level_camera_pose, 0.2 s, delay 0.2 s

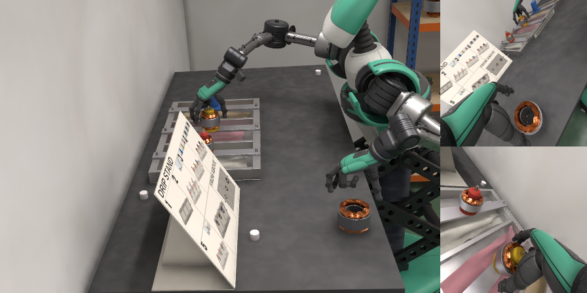R -90 752 1661, -3 100 3, -95 -2 -31, 89, tips 15 -5 124, 24 99 125, 7 99 125, -10 40 66, -22 38 59. L 285 737 1121, -1 100 0, 88 1 -48, 96, tips 15 12 123, 24 -104 125, 6 -106 125, -10 -41 66, -22 -39 60. Base. Camera 845, -3 46 89, 100 7 0
R478688665497600503405498469089t500500500i500500500m500500500r500500500l500500500 L571684530499600500588501452096t500500500i500500500m500500500r500500500l500500500 B500500500

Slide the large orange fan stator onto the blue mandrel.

R477684665497600503405498469089i500501500r500500499 Lt500499500i500499499m500501500
